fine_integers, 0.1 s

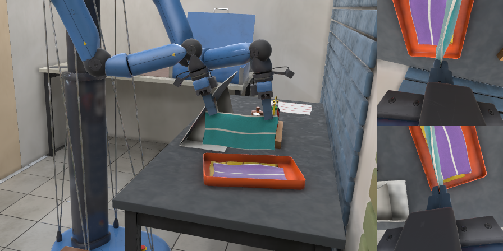R 457 165 211, 30 22 -93, 60 -80 0, 2. L 611 280 210, 17 12 -98, -59 81 0, 2. Base. Camera 1370 -842 568, -68 67 -29, 69 72 4
45723,16469,21116,-28245,-9383,-5468,242,61121,28024,21003,-9124,27936,950,233,0,0,0

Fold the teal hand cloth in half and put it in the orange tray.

45749,16482,21104,-28241,-9398,-5464,67,61149,28036,20985,-9134,27934,951,167,104,-105,19
